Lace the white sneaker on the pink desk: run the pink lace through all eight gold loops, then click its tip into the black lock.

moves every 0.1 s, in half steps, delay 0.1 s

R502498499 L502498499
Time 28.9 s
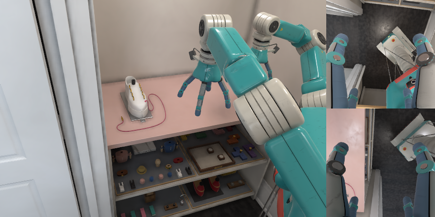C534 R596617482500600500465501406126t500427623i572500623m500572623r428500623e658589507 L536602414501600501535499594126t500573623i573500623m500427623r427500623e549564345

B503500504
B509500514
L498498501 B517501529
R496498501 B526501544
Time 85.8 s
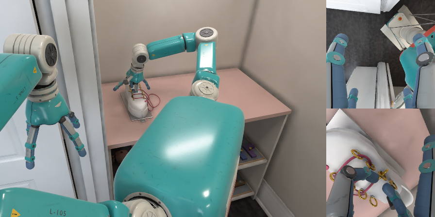C534 R472661527484596523469473591013t500487612i587500616m500513612r415500617e552595520 L444601361501600501540499592126t500573623i573500623m500427623r427500623e442561291

R483496493518516446500i507500494r492500494e372472487
R483506497517514451500i507500494r493500494
R490518502513510462500i505500496
R495524506510506476500r496500497
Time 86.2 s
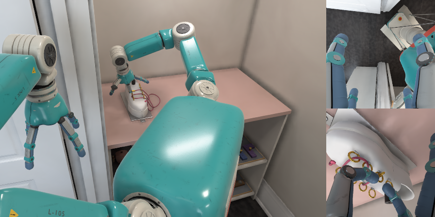C534 R469662527521592534470474592013t500487611i593500611m500513612r407500611e528591518 L444601361501600501540499592126t500573623i573500623m500427623r427500623e442561290

R499524506507504485500i502500498
R500514503
hold
hold
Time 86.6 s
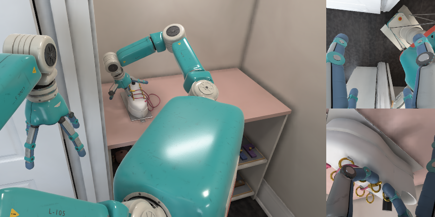C534 R468666528531588536470473591013t500487611i595500609m500513612r403500608e518593516 L444601361501600501540499592126t500573623i573500623m500427623r427500623e442561290

hold
R504494499t500505500m500494499
R506492498
hold
Rt500505500m500495500
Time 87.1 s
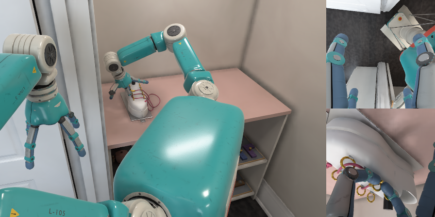C534 R469665528531588536469473591005t500491611i596500608m500509611r404500608e519592516 L444601361501600501540499592126t500573623i573500623m500427623r427500623e442561290

Rt500505500m500495500
Rt500501499m500499499
Rt500502497i499500501m500495495r501500501
Rt500504495i497500503m500491492r504500504
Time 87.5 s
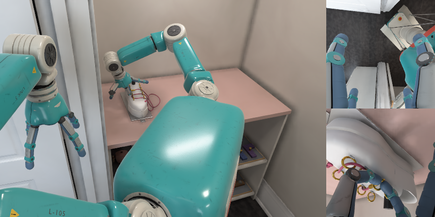C534 R469665527531588536469473591002t500493612i596500608m500508612r404500608e519592516 L444601361501600501540499592126t500573623i573500623m500427623r427500623e442561290

R492494496i495500504m500492494r507500505
R479490490498502501500t500506496i495500504r506500505
R464486486496508508500i495500504r505500504
R458486488492518513500i495500504r506500504
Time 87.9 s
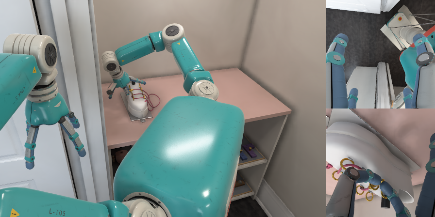C534 R466664526531589535471474592002t500492611i592500612m500508611r410500613e517592516 L444601361501600501540499592126t500573623i573500623m500427623r427500623e442561290

R461484496486544522500i494500504
R469484505482568527500i494500504r505500503
R472486512481580528500i494500504r506500503e501504502
R470494516484580526500i494500503r506500503
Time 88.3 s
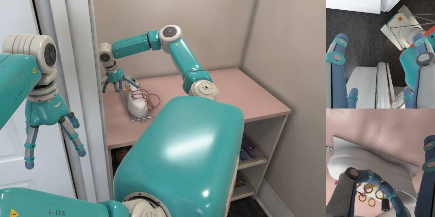C534 R458662526524596515511482598002t500492612i585500617m500508611r416500617e514594515 L444601361501600501540499592126t500573623i573500623m500427623r427500623e442561290

R462512529488580525500i494500503r506500503
R456532542492580523500i494500503r506500503
R454544549497576519500
R454550549501570516500i496500502
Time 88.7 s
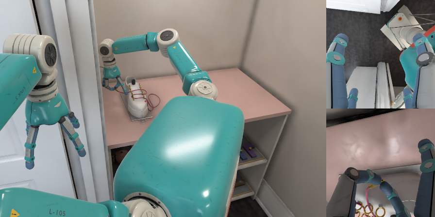C534 R449666532510599496566496575002t500492612i579500620m500508611r423500621e512598516 L444601361501600501540499592126t500573623i573500623m500427623r427500623e442561290

R465560544504554512500
R475566537506536508500
R484564523506520505500
R493556507507510503500
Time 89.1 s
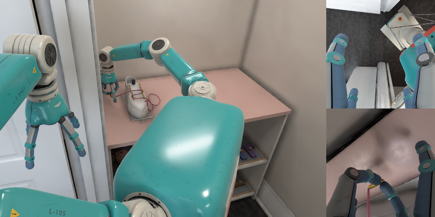C534 R441680541501600497588500547002t500492612i576500622m500508611r425500622e505607515 L444601361501600501540499592126t500573623i573500623m500427623r427500623e442561290

R504540492504504502500
R512526482
R510510486
hold
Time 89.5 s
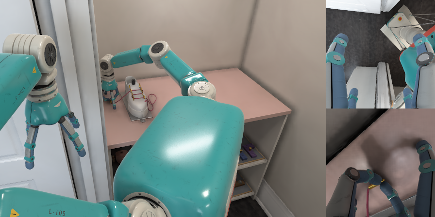C534 R441687540500600499590500544002t500492612i577500621m500508611r424500622e505611515 L444601361501600501540499592126t500573623i573500623m500427623r427500623e442561290

R503504498
hold
Rt500505496m500493496
Rt500502499i499500500m500497499r501500500
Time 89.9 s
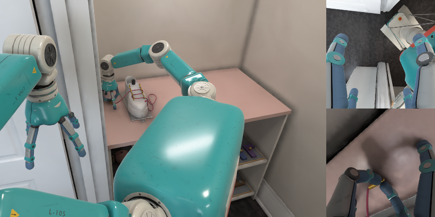C534 R442688540500600499590500544002t500492612i577500621m500508611r424500622e505611516 L444601361501600501540499592126t500573623i573500623m500427623r427500623e442561291

Rt500499500i499500500m500501500r499500500
Rt500498500i499500500m500502499r500500501
Rt500496500i500500501m500504499r500500501
Rt500495500i499500501m500505500r501500500
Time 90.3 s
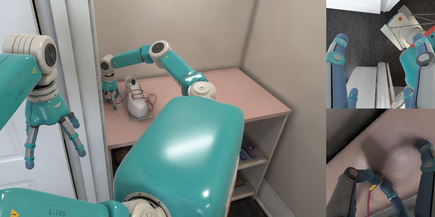C534 R442688540500600499590500544004t500491612i578500620m500509611r422500621e505611516 L444601361501600501540499592126t500573623i573500623m500427623r427500623e442561291

Rt500492500i508500496m500507501r497500498
Ri507500496m500506500r488500492
Rt500496500i517500489m500504500r488500492
Ri514500489r486500491
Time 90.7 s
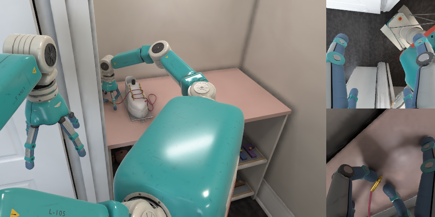C534 R442688540500600499590500544019t500483612i584500617m500515611r416500617e505611516 L444601361501600501540499592126t500573623i573500623m500427623r427500623e442561291

Ri513500490r488500491
R508498487i504500497r493500495
R513498474e509480503
R515498473i499500501e514478502
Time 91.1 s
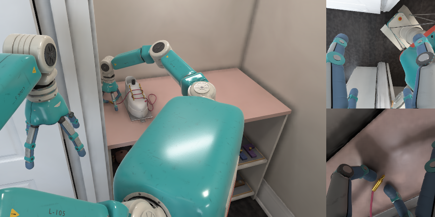C534 R443689538500600499590500544021t500483612i597500607m500517611r403500608e506611516 L444601361501600501540499592126t500573623i573500623m500427623r427500623e442561290

R513500476e512488504
R508502487i500500499
hold
hold
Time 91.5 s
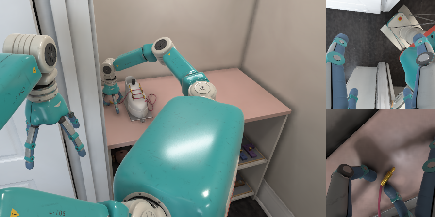C534 R445689534500600500590500544021t500483612i595500609m500517611r404500608e509607516 L444601361501600501540499592126t500573623i573500623m500427623r427500623e442561291

R506496501500486500500t500504499m500497500
R508496504500474500500t500506499m500495500
R507498503500480500500i503500497m500495500
R503498500t500504500m500495500
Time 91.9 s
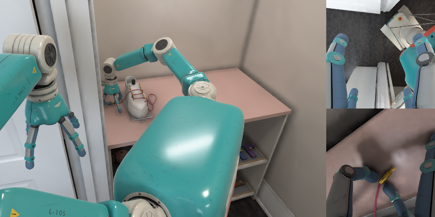C534 R445689534500600500584500554014t500487611i593500611m500514611r404500608e509608517 L444601361501600501540499592126t500573623i573500623m500427623r427500623e442561291

Rt500504501m500495500
Rt500504501m500495500
Rt500505500m500495500
hold
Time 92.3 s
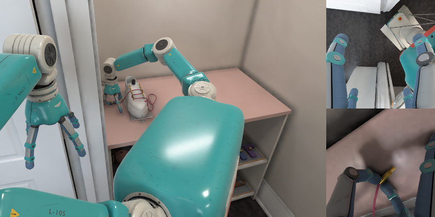C534 R446689534500600500583500555004t500491612i593500612m500509612r404500608e509608517 L444601361501600501540499592126t500573623i573500623m500427623r427500623e442561291

Rt500502498i503500497m500496497r501500501
R502494499t500505496i501500500m500492494r504500503
R502476499503504500500i498500502r506500505
R502450499505512504500i497500503
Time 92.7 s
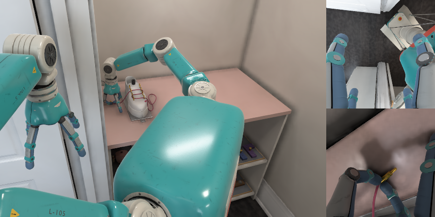C534 R446689534500600500584500555002t500493611i592500612m500508612r406500611e510608517 L444601361501600501540499592126t500573623i573500623m500427623r427500623e442561291

R504424495512528506500i496500503r505500504
R509410492518544509500i496500503r505500504
R512412489528562512500r506500504
R514424488534578513500
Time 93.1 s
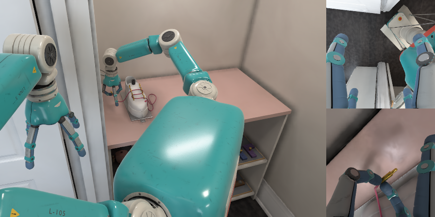C534 R446673534496599511595500533002t500493611i587500616m500508612r412500615e515599517 L444601361501600501540499592126t500573623i573500623m500427623r427500623e442561291

R515436487535586512500r502500501
R515448487535586512500r502500501e482456474
R516462489531588510500i501500499r503500502e469462470
R518474490526590509500e463480475
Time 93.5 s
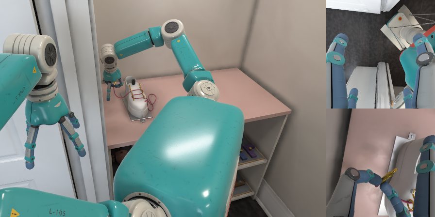C534 R449660532503592538596508473002t500493611i586500617m500508612r416500618e516587513 L444601361501600500540499592126t500573623i573500623m500427623r427500623e442561291

R520490494520592511500e462494480
R521504495515590511500
R525514497512588511500
R524522500510578510500e485528506
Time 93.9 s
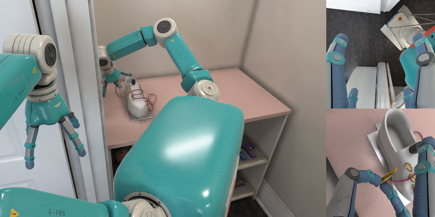C534 R454659530524587542558522422002t500493611i584500618m500508612r418500619e509585509 L444601361501600501540499592126t500573623i573500623m500427623r427500623e442561291

R522530507505550507500e498532514
R518532512501522504500
R510520508
hold
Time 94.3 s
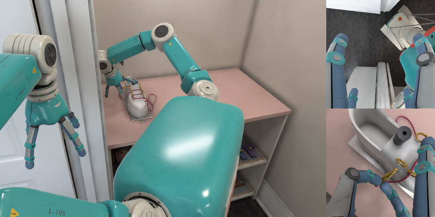C534 R458666532533587536530527408002t500493611i584500618m500508612r418500619e507590510 L444601361501600501540499592126t500573623i573500623m500427623r427500623e442561290

R500498500
hold
hold
R507496500
R514496500
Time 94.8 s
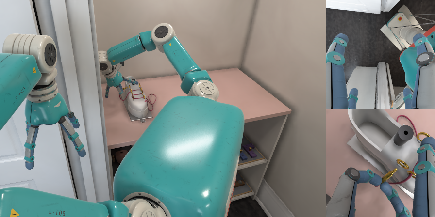C534 R458666532532587536530527408002t500493611i584500618m500508612r418500619e507591511 L444601361501600501540499592126t500573623i573500623m500427623r427500623e442561290

R521494502
R524490503
R524488503
R522488504
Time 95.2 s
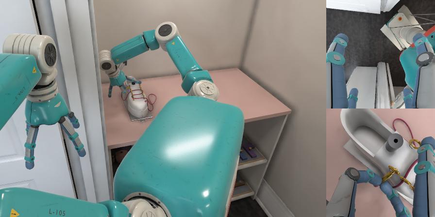C534 R463665532532587536530527409002t500493611i584500618m500508612r418500619e511590512 L444601361501600501540499592126t500573623i573500623m500427623r427500623e442561290

R522488504
R521488505
R514490502
hold
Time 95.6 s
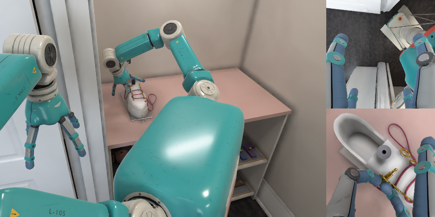C534 R467663533532588536530527409002t500493611i584500618m500508612r418500619e516588513 L444601361501600501540499592126t500573623i573500623m500427623r427500623e442561291

hold
Rt500504497i503500498m500494496
Rt500503498i504500497m500495497r499500499
Rt500502498m500496497r497500498
Rt500498499i509500493m500501498r492500495
Rt500494499i508500494m500505499r489500493
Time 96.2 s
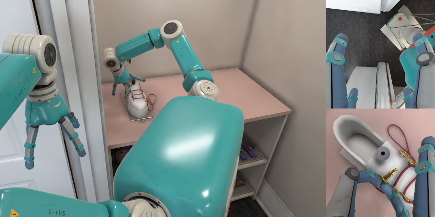C534 R467663533532587536530527409002t500493611i584500618m500508612r418500619e516588513 L444601361501600501540499592126t500573623i573500623m500427623r427500623e442561291

Rt500493500m500507500r491500493
Rt500493501i506500496m500507501
Rr497500497
R503498500r496500497
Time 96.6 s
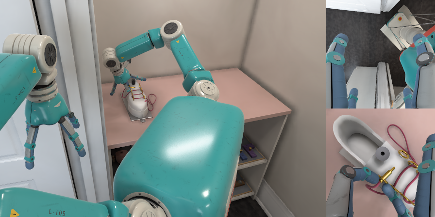C534 R467663533532587536530527409014t500486611i590500614m500513611r409500613e516588513 L444601361501600501540499592126t500573623i573500623m500427623r427500623e442561290

Rt500501500i505500496m500501500
R503490498500498503500t500501500r497500497
R505480494501496504500r497500497
R507472493500490514500m500500501r497500497
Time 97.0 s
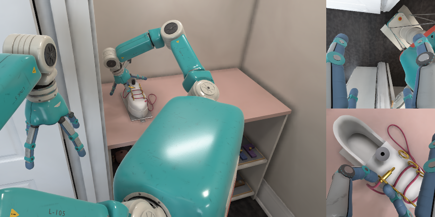C534 R467663533532588536530527409016t500485611i595500610m500515611r407500611e517588514 L444601361501600501540499592126t500573623i573500623m500427623r427500623e442561290

R513474494498484526500r494500495
R519484499498476536500
R522494504497470541500r497500497
R516504506497474534500r498500498
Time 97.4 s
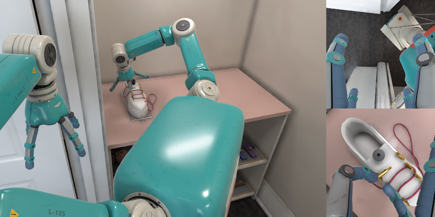C534 R469659533512591539536532412017t500485611i596500609m500515612r405500610e531587516 L444601361501600501540499592126t500573623i573500623m500427623r427500623e442561290

R508516504498484521500
R501522504498490511500r497500497
R499522506500494507500
R501516504
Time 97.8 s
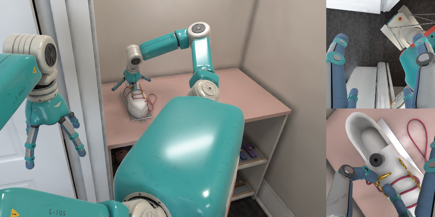C534 R470662534490592537542538417016t500485611i596500609m500515612r406500610e544591519 L444601361501600501540499592126t500573623i573500623m500427623r427500623e442561290

hold
R500500500498500501500
hold
hold
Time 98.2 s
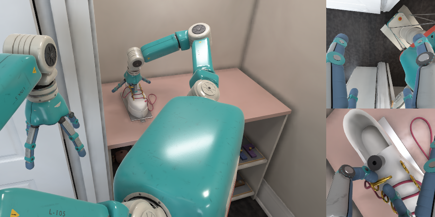C534 R470664534488592537542539418016t500485611i596500609m500514611r405500610e545591519 L444601361501600501540499592126t500573623i573500623m500427623r427500623e442561290

Rt500505500m500495500r498500498
R498500504
Rt500505500m500495500
Rt500505499m500495500r498500498
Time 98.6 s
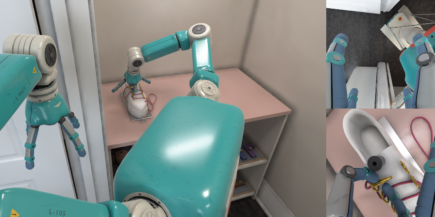C534 R470664535487592537542538418010t500488612i596500609m500511611r406500610e545592519 L444601361501600501540499592126t500573623i573500623m500427623r427500623e442561290

Rt500505500m500496501
Rt500501499m500499500
Rt500503497i499500500m500496497r499500499
Rt500505496i496500503m500493495r502500501
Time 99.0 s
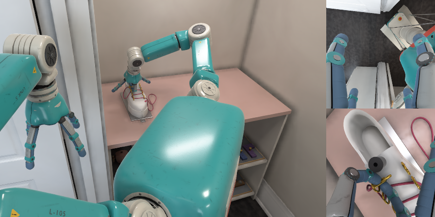C534 R470664535487592537542538418004t500491612i596500609m500508612r406500611e545592519 L444601361501600501540499592126t500573623i573500623m500427623r427500623e442561290

Ri495500504r504500503
R500498497504502499500i495500504m500494497r504500503
R502496496514510500500i495500504
R505494497526522499500t500504498i495500504r501500500
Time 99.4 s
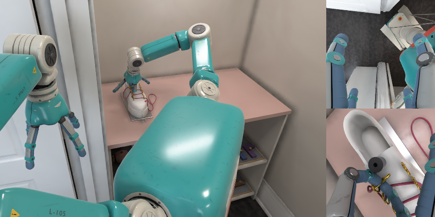C534 R470664535488592538541539418002t500492611i591500612m500508611r412500616e544591519 L444601361501600501540499592126t500573623i573500623m500427623r427500623e442561290

R509492496528532498500i494500504
R513492498525532497500i494500504m500495497
R516494501516520499500t500503498i497500502m500496497r496500497
R518496502508504504500r494500496
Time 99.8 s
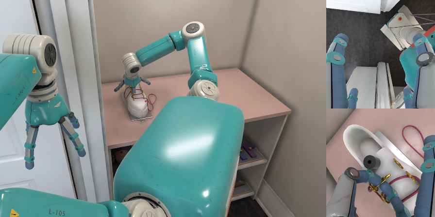C534 R472663535498583555526554420002t500492611i585500617m500508612r417500619e538590518 L444601361501600501540499592126t500573623i573500623m500427623r427500623e442561291

R521496505501484509500i501500499
R521496505499472508500r494500496
R518498509494488502500
R517502510491512494500
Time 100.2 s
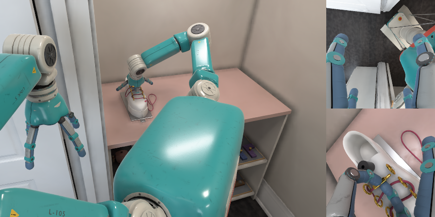C534 R475662535490581557529558424002t500493611i584500617m500508612r412500615e546592519 L444601361501600501540499592126t500573623i573500623m500427623r427500623e442561291

R512500511487524485500
R510500510482522481500
R506500508478506486500i501500499r499500499
R503502505479492495500
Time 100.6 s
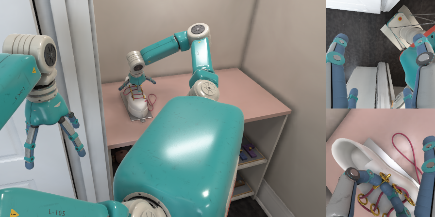C534 R478663538504587549524547415002t500493611i585500617m500508612r410500614e543591519 L444601361501600501540499592126t500573623i573500623m500427623r427500623e442561291

R502502503487490499500
hold
hold
Rt500502499i501500500r496500497
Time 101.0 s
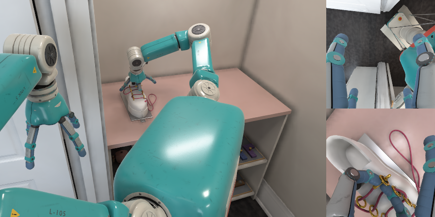C534 R479664538504591541529538412002t500493611i586500616m500508611r412500615e545592519 L444601361501600501540499592126t500573623i573500623m500427623r427500623e442561290

Rt500500499i503500498m500498498
Rt500497500i507500495m500502499
Rt500495500i508500494m500505500r497500497
Rt500495500r497500497
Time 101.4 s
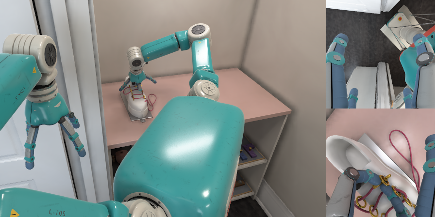C534 R479664538504591541529538412004t500491611i589500614m500508611r409500613e545592519 L444601361501600501540499592126t500573623i573500623m500427623r427500623e442561290

Rt500496500i505500496m500505501r497500497
R502496499m500505501
R502484496498498504500
R505474494494496509500
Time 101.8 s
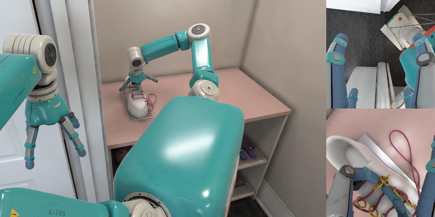C534 R479664538504591541529538412013t500486611i596500609m500512610r409500613e545592519 L444601361501600501540499592126t500573623i573500623m500427623r427500623e442561290

R510470493488492521500t500501500m500501501
R512474496483486531500m500499500
R517484503475484542500
R518496505472482547500m500498500
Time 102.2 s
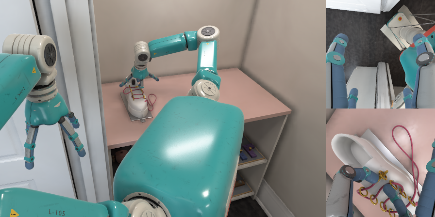C534 R480659537489594533530535411015t500487611i596500608m500515611r409500613e556594518 L444601361501600501540499592126t500573623i573500623m500427623r427500623e442561291

R515506507475484542500
R508516509483490531500
R501522509489494520500
R500522507494496512500
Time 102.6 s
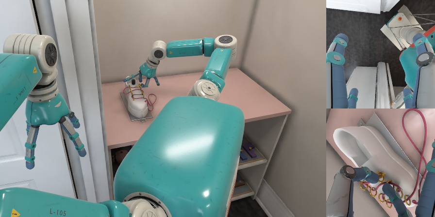C534 R482661538459590513531528409013t500487611i596500608m500513611r409500613e573601515 L444601361501600501540499592126t500573623i573500623m500427623r427500623e442561290

R501512504
R501504502500500503500
hold
hold
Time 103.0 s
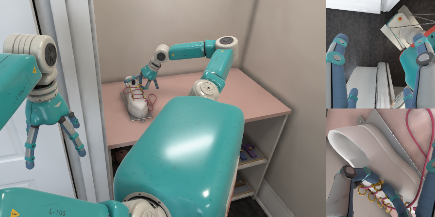C534 R482664539453588510531527409013t500487611i596500608m500513611r409500613e574602515 L444601361501600501540499592126t500573623i573500623m500427623r427500623e442561290

R500498497t500504500m500496500r494500495
R501498494m500495500
R499496496t500505500m500495500
Rt500505500m500495499
